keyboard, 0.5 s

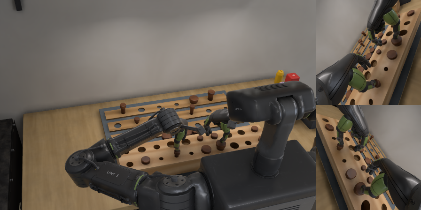R 242 912 992, -4 100 3, -76 -5 65, 42, tips 16 18 124, 23 75 125, 7 75 125, -10 40 66, -22 39 59. L 104 913 954, 1 100 5, -32 5 -95, 41, tips 16 -19 124, 24 -75 125, 6 -75 125, -10 -40 66, -22 -39 59. Base. Camera 1035, 2 61 79, 100 -3 0

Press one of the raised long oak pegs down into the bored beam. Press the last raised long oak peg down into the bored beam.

R> f15 x1 L> f18 s1 z3
